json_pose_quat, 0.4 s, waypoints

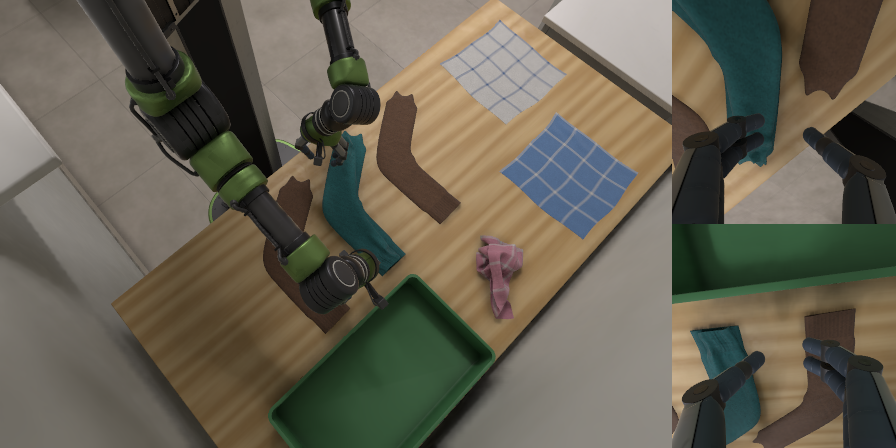R 448 -258 862, 0 0 -100, -31 -95 0, 41, tips 0 -30 145, 12 28 147, -12 29 147. L 229 -25 862, 1 1 -100, -93 -36 -1, 42, tips 0 30 145, 12 -29 147, -12 -29 147. Base. Camera 496 -432 1750, -16 29 -94, 86 50 1
{"right": {"position": [0.448, -0.258, 0.862], "rotation": [0.001, -0.988, 0.157, -0.001], "gripper": 0.041, "thumb": [0.000, -0.030, 0.145], "index": [0.012, 0.028, 0.147], "middle": [-0.012, 0.029, 0.147]}, "left": {"position": [0.229, -0.025, 0.862], "rotation": [0.007, -0.824, 0.566, 0.000], "gripper": 0.042, "thumb": [0.000, 0.030, 0.145], "index": [0.012, -0.029, 0.147], "middle": [-0.012, -0.029, 0.147]}, "base": [0.000, 0.000, 0.000]}

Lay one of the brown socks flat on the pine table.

{"right": {"position": [0.429, -0.335, 0.842], "rotation": [-0.001, -0.988, 0.153, 0.003], "thumb": [0.000, -0.029, 0.145], "middle": [-0.012, 0.028, 0.147]}, "left": {"position": [0.201, -0.113, 0.843], "rotation": [-0.002, -0.824, 0.566, -0.001], "index": [0.012, -0.030, 0.147], "middle": [-0.012, -0.030, 0.147]}}
